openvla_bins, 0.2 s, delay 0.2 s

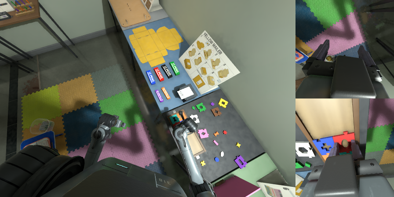R 246 221 777, 0 31 95, -92 37 -12, 40. L -228 189 755, 0 31 95, 96 27 -9, 94. Base. Camera 834, 0 -31 -95

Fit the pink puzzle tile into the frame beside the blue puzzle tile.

140 129 122 128 122 110 202 128 128 128 128 128 128 255 128 128 128
